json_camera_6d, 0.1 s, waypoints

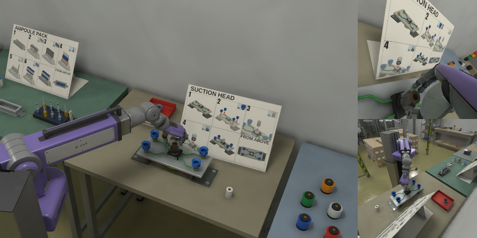R -18 102 1844, -3 78 63, 96 -15 23, 38, tips 15 20 121, 24 73 123, 6 73 122, -8 29 65, -17 31 57. Camera 1392, 3 -77 -64
{"arm": {"position": [-0.018, 0.102, 1.844], "rotation": [-0.274, -0.614, 0.741, 0.961, -0.147, 0.233], "gripper": 0.038, "thumb": [0.015, 0.020, 0.121], "index": [0.024, 0.073, 0.123], "middle": [0.006, 0.073, 0.122], "ring": [-0.008, 0.029, 0.065], "little": [-0.017, 0.031, 0.057]}}

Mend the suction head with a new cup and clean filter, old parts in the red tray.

{"arm": {"position": [-0.017, 0.101, 1.843], "rotation": [-0.384, -0.599, 0.702, 0.923, -0.228, 0.310], "gripper": 0.023, "thumb": [0.017, 0.042, 0.115], "index": [0.023, 0.060, 0.121], "middle": [0.006, 0.060, 0.119], "ring": [-0.008, 0.029, 0.063], "little": [-0.017, 0.031, 0.058]}}
